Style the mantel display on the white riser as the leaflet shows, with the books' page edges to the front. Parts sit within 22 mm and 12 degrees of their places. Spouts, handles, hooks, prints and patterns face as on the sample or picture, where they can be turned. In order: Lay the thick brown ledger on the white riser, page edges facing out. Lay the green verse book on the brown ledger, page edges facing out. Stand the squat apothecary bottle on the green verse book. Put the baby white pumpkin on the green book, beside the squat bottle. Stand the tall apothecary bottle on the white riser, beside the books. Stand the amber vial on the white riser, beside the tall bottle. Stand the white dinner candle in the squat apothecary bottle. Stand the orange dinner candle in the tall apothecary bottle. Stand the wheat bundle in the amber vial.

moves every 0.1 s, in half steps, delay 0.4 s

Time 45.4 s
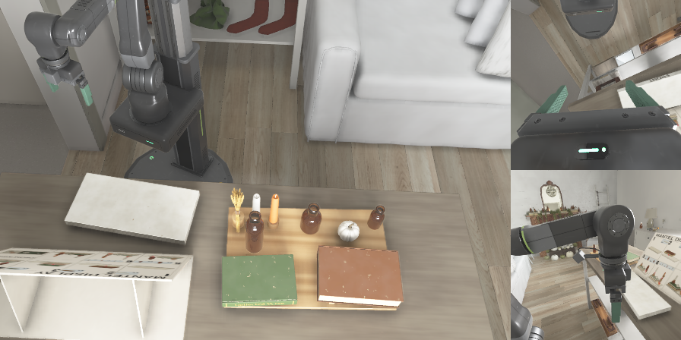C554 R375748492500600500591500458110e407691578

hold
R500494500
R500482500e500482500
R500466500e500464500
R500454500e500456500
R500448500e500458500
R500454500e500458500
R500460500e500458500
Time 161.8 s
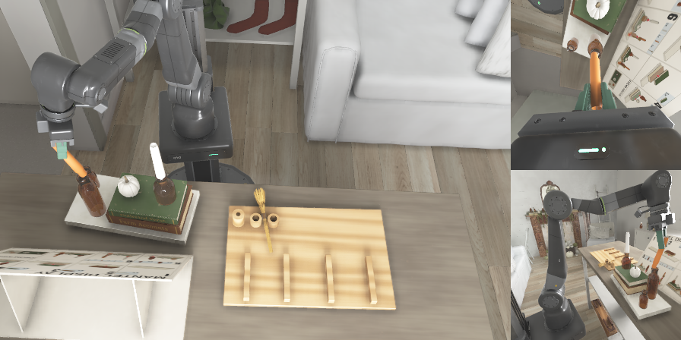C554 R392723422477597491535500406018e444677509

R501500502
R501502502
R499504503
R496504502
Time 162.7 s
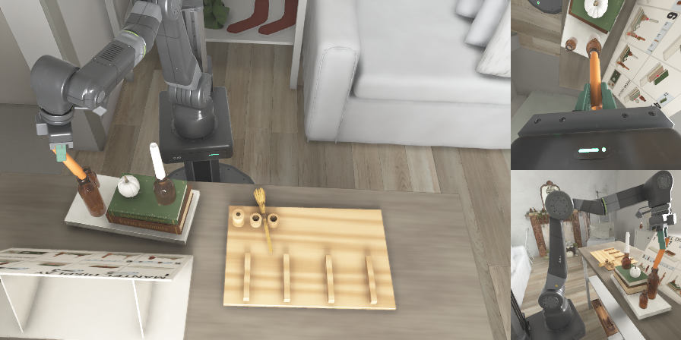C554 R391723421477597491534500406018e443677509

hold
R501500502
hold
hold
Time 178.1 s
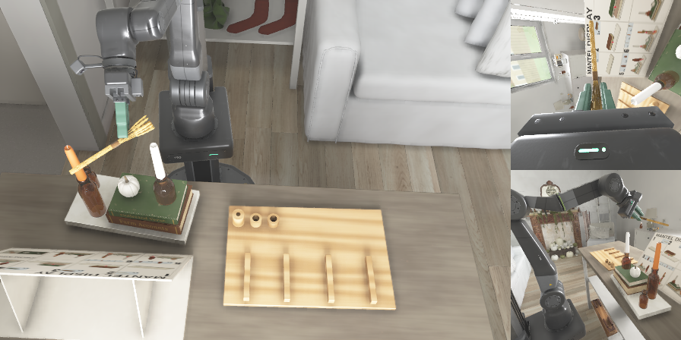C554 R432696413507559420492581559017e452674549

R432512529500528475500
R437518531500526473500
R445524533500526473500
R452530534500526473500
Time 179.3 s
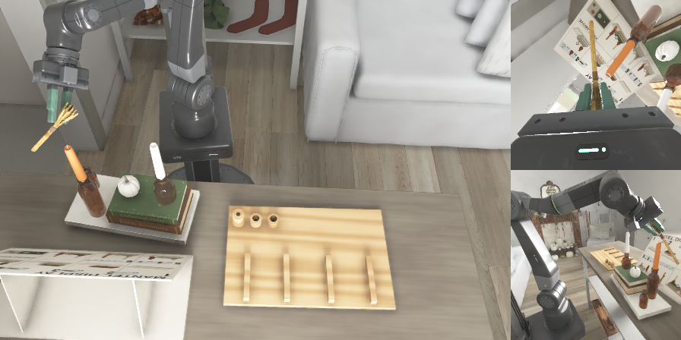C554 R392707431493559420569561539017e458674548

R525562523495512473500
R523556517498510479500
R515546508500506487500
R508534503
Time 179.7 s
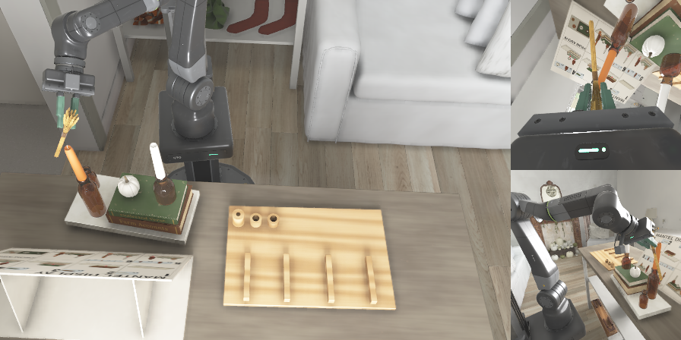C554 R393720438497558419587542526017e462675550

R503520501
hold
hold
hold
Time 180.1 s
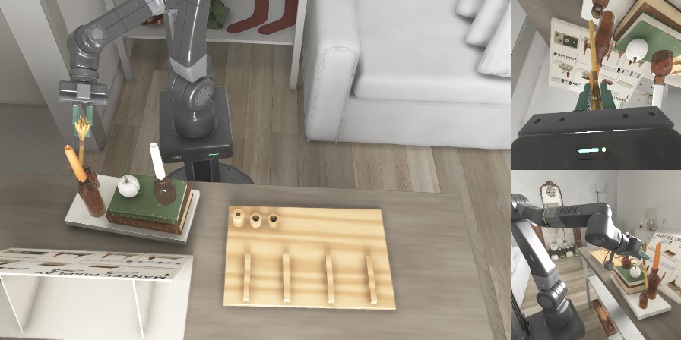C554 R397732441500556417594528518017e464675552

hold
hold
R502500499
hold
R502500499
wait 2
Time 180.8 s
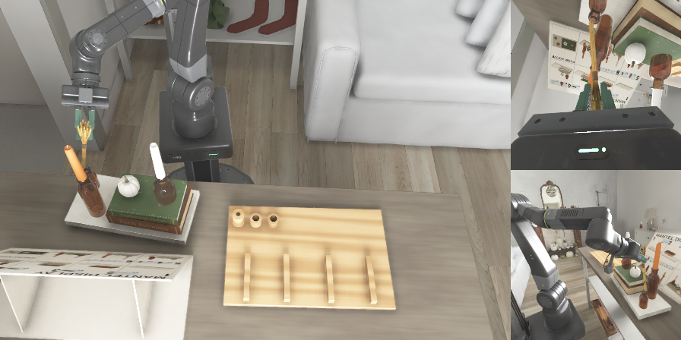C554 R397734441500556417594528519017e463675552

R504504498
R507508496
R507508496
R508508498
R506508499
R506506499
R506506499
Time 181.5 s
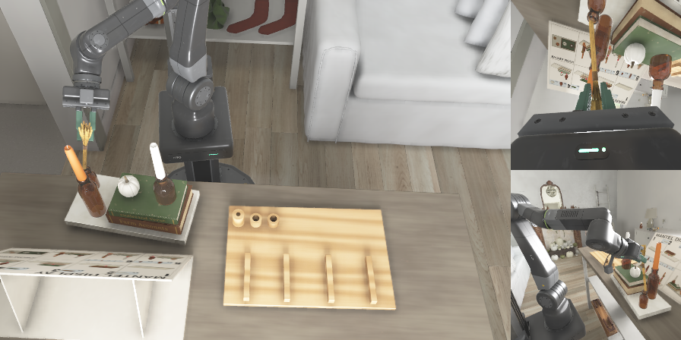C554 R398735441500556417594528519017e463675552

R504506500
R502504499
hold
hold
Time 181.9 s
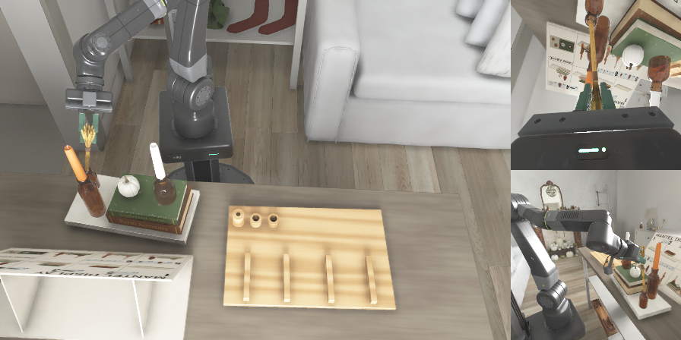C554 R399737441500556417594528519017e463675552

hold
R490498503499500494500
R479498504497500486500
R475496504495500482500
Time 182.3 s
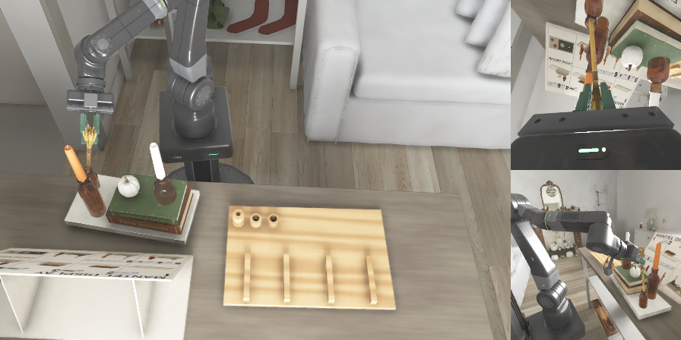C554 R400738441500556417594528519017e463675552

R475496504496500479500
R473502505496500475500
R469508505494500471500
R479520502496500479500
R491534500
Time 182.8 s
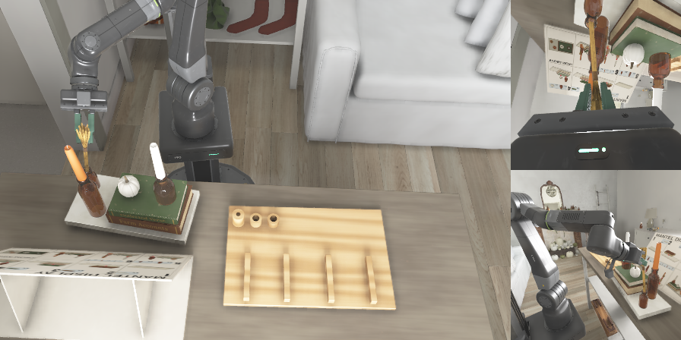C554 R396737441505555416596520518017e462675548

R503546501499500498500
R503550501
R500548500
R500544500
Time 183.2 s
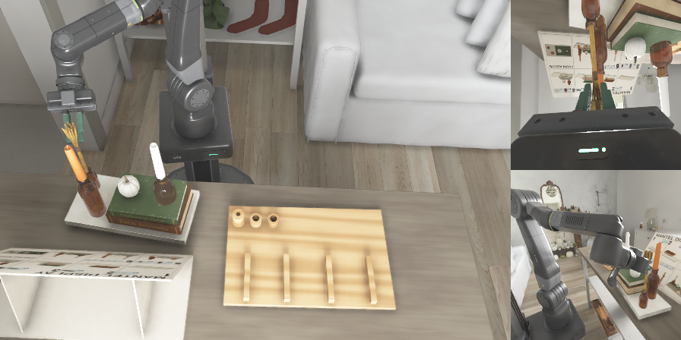C554 R390739442514550415598503518017e455674540

R500534500
R501524502501500497500
hold
R502502499500500500500
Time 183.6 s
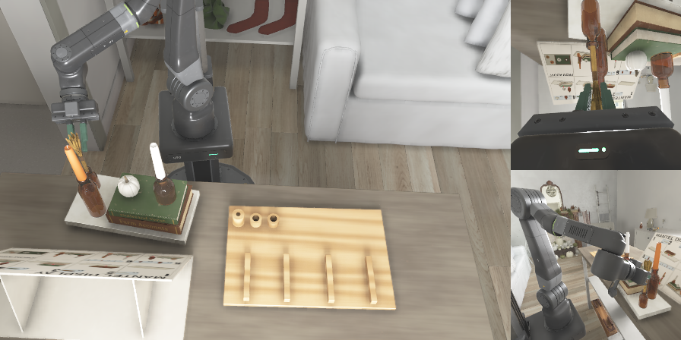C554 R390750442514550414598502518017e451673536

R502500499
hold
R502500499500500500540
R502500499500500500540
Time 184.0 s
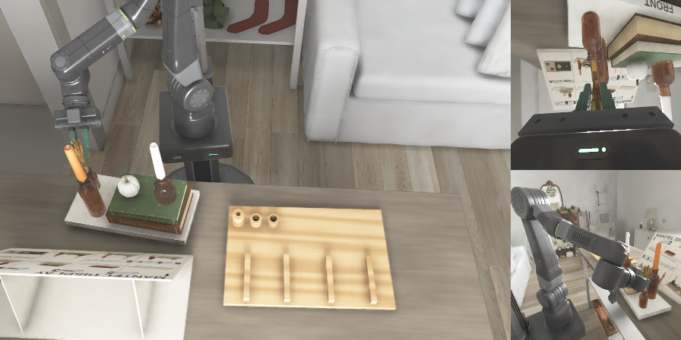C554 R390755442515550415598501518017e448673534

R502498499500500500540
R502498499500500500540
R500498500500500500540
R501500502500500500540
R503500501500500500540
R502500499500500500540
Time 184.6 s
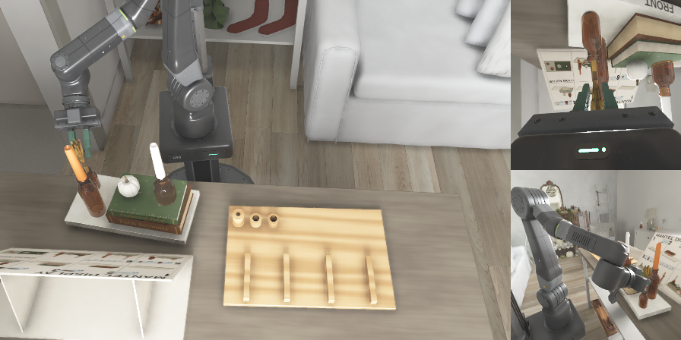C554 R390755442515550414598501518022e448674534

R501498502500500500539
R499490516
R496480531
R491470552
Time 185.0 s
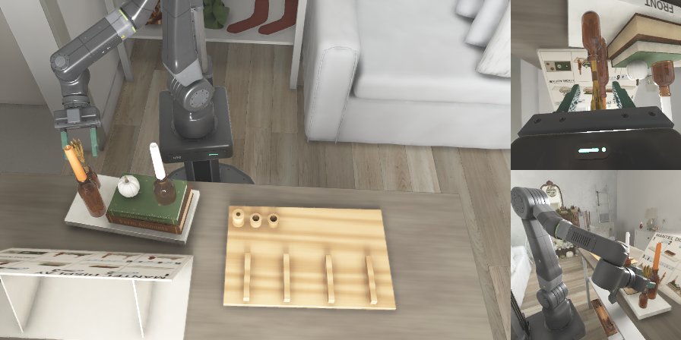C554 R390755442515550414598501518060e448674534

R483464567
R474466570
R465474563
R468484546
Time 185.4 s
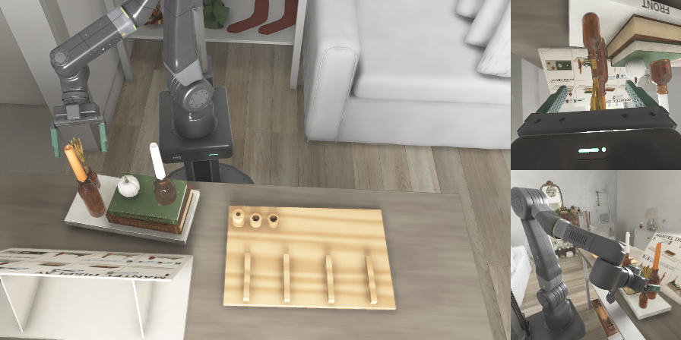C554 R389753446515549414598501518110e450673536

R479490529
R491496514
hold
hold
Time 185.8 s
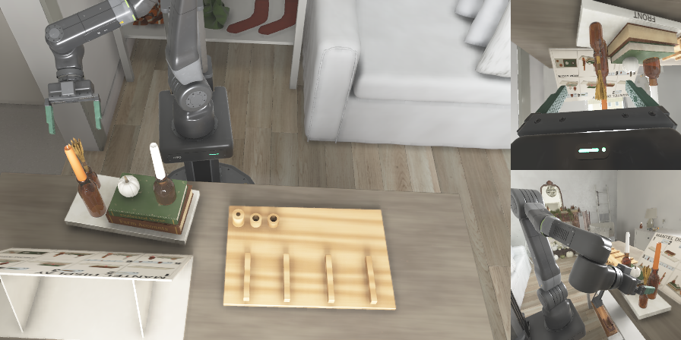C554 R383746460515549414598501518110e454673538

hold
hold
hold
hold
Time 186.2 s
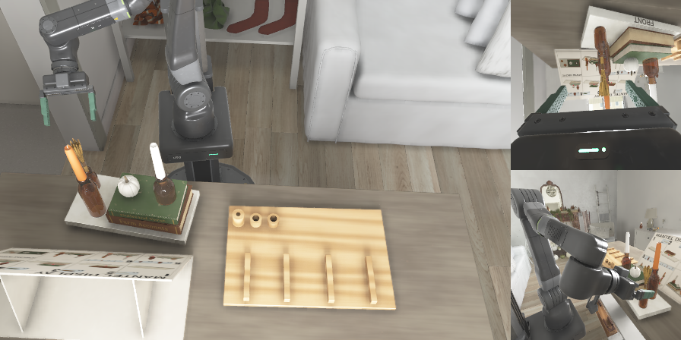C554 R380745464515549414598501518110e453673537

hold
hold
hold
hold
